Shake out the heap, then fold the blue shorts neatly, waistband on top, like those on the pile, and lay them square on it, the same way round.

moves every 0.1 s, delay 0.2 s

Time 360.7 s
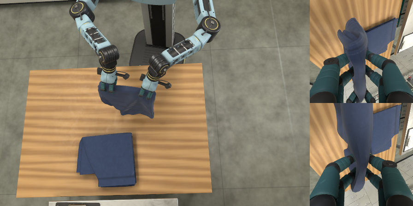C573 R430828365484592465482462409003t519490632i519509632m481508632r481489633e399797446 L471828357466589470482462409003t518507631i519487633m481489633r481508631e543798422

B551467520
B553466520
B554465520
B555464521
B555464521
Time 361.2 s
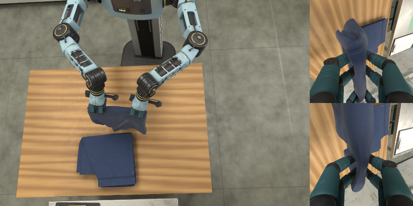C573 R419828340487592464488463408003t519490632i519509632m481508632r481489633e383797418 L461828334468589468488462408003t518507631i519487633m481489633r481508631e528798404

B555464521
B554465520
B552466519
B550467519
B547469518
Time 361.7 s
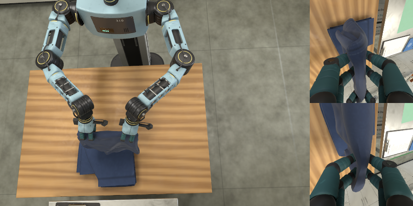C573 R408828307490592463496463407003t519490632i519509632m481508632r481489633e367797385 L450828305471589465496462407003t518507631i519487633m481489633r481508631e513798382

B544471517
B541473516
B538475514
B533478512
B528481511
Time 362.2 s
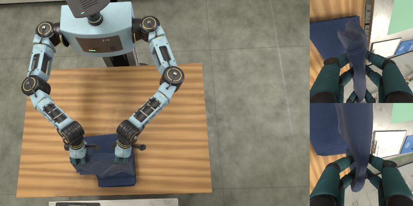C573 R402828283492592463502463407003t519490632i519509632m481508632r481489633e356797356 L444828284473589464501462407003t518507631i519487633m481489633r481508631e502798363

B524484509
B519487507
B514491505
B508495504
hold
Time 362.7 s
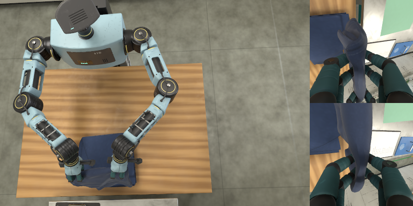C573 R399828266494592462506463407003t519490632i519509632m481508632r481489633e349797339 L441828268475589462505462407003t518507631i519487633m481489633r481508631e496798352

hold
hold
hold
hold
hold
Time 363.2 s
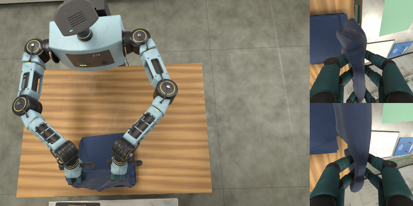C573 R399827264494592462506462408003t519490632i519509632m481508632r481489633e349797337 L441828267475589462506462408003t518507631i519487633m481489633r481508631e495798350

hold
hold
hold
hold
hold
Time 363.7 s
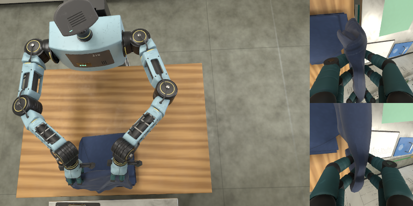C573 R399828264494592462506463407003t519490632i519509632m481508632r481489633e349797337 L441828266475589462506462408003t518507631i519487633m481489633r481508631e495798350

hold
hold
hold
hold
hold
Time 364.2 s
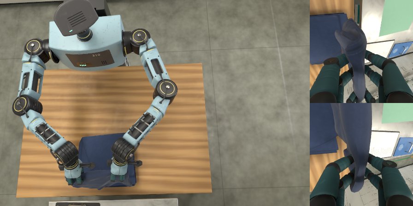C573 R399828264494592462506463408003t519490632i519509632m481508632r481489633e349797337 L441828266475589462506462408003t518507631i519487633m481489633r481508631e495798350

hold
hold
hold
hold
hold
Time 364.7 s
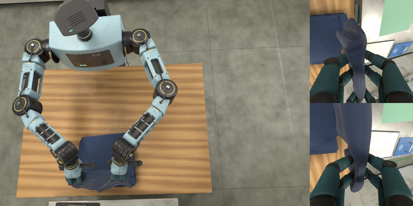C573 R399828264494592462506463408003t519490632i519509632m481508632r481489633e349797337 L441828266475589462506462408003t518507631i519487633m481489633r481508631e495798350

hold
hold
hold
hold
hold
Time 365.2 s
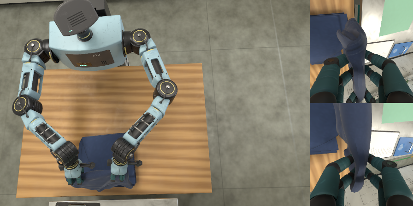C573 R399828264494592462506463408003t519490632i519509632m481508632r481489633e349797337 L441828267475589462506462408003t518507631i519487633m481489633r481508631e495798350

hold
hold
hold
hold
hold
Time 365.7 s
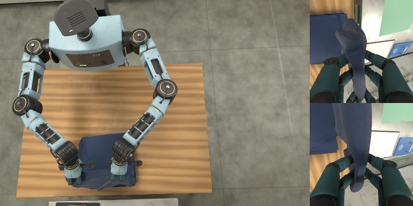C573 R399828264494592462506463408003t519490632i519509632m481508632r481489633e349797337 L441828267475589462506462408003t518507631i519487633m481489633r481508631e495798350

hold
hold
hold
hold
hold
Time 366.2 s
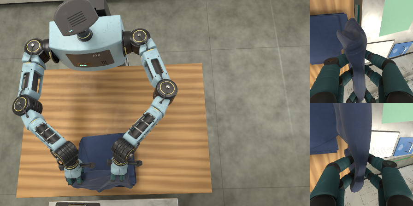C573 R399828264494592462506463408003t519490632i519509632m481508632r481489633e349797337 L441828267475589462506462408003t518507631i519487633m481489633r481508631e495798350

hold
hold
hold
hold
hold
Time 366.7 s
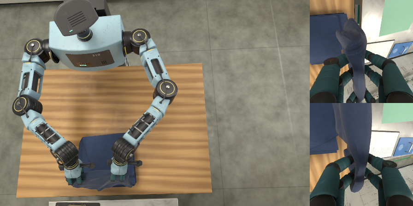C573 R399828264494592462506463408003t519490632i519509632m481508632r481489633e349797337 L441828267475589462506462408003t518507631i519487633m481489633r481508631e495798350

hold
hold
hold
hold
hold
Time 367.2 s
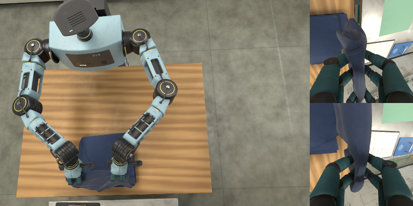C573 R399828264494592462506463408003t519490632i519509632m481508632r481489633e349797337 L441828267475589462506462408003t518507631i519487633m481489633r481508631e495798350

hold
hold
hold
hold
hold
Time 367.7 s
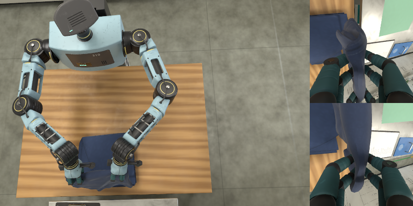C573 R399828264494592462506463408003t519490632i519509632m481508632r481489633e349797337 L441828267475589462506462408003t518507631i519487633m481489633r481508631e495798350

hold
hold
hold
hold
hold
hold
